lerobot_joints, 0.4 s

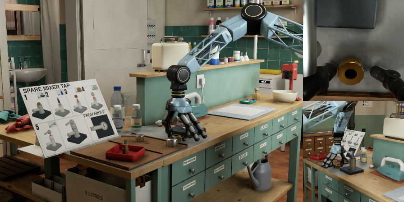R joints 0 63 51 91 -58 55 -111, 680 393 27, 1 0 -100, -100 -5 -1, 53, tips 0 -39 176, 30 124 157, 0 37 178, -30 124 157. Torso joints 569. Camera -391 1740 482, 66 -73 -17, -74 -67 0
{"j1.pos": 0.0, "j2.pos": 63.4, "j3.pos": 51.1, "j4.pos": 91.2, "j5.pos": -58.3, "j6.pos": 55.1, "j7.pos": -111.4, "grip.pos": 34, "thumb_x.pos": 0.0, "thumb_y.pos": -38.8, "thumb_z.pos": 175.6, "index_x.pos": 30.3, "index_y.pos": 124.1, "index_z.pos": 157.2, "middle_x.pos": 0.0, "middle_y.pos": 37.0, "middle_z.pos": 177.9, "ring_x.pos": -30.3, "ring_y.pos": 124.1, "ring_z.pos": 157.2, "t1.pos": 569.4}

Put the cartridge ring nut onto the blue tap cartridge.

{"j1.pos": 0.0, "j2.pos": 63.4, "j3.pos": 51.1, "j4.pos": 91.2, "j5.pos": -58.3, "j6.pos": 55.1, "j7.pos": -111.4, "grip.pos": 26, "thumb_x.pos": 0.0, "thumb_y.pos": -31.9, "thumb_z.pos": 175.7, "index_x.pos": 30.3, "index_y.pos": 124.5, "index_z.pos": 156.9, "middle_x.pos": 0.0, "middle_y.pos": 29.8, "middle_z.pos": 177.9, "ring_x.pos": -30.3, "ring_y.pos": 124.3, "ring_z.pos": 157.0, "t1.pos": 569.4}
